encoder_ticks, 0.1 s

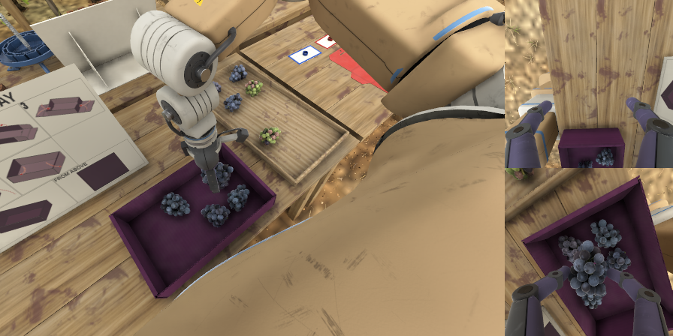R joints 103 13 -110 115 -71 3 37, 324 -137 124, 3 -2 -100, -89 46 -3, 52, tips 0 -35 146, 0 34 146. L joints 125 51 -122 131 -73 13 -13, 301 323 191, 0 0 -100, 100 2 0, 111, tips 0 64 146, 0 -63 147. Torso joints 551. Base. Head -40 59. Camera 70 -42 584, 38 -33 -86, -65 -76 0
3225,2199,794,3352,1244,2081,2471,52,0,-35,146,0,34,146,3471,2629,660,3543,1215,2194,1904,111,0,64,146,0,-63,147,551,0,0,2048,1590,2725

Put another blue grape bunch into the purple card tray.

3229,2042,808,3310,1281,2111,2603,37,0,-29,145,0,25,145,3472,2631,660,3544,1214,2195,1904,111,0,64,147,0,-63,147,551,0,0,2048,1590,2725
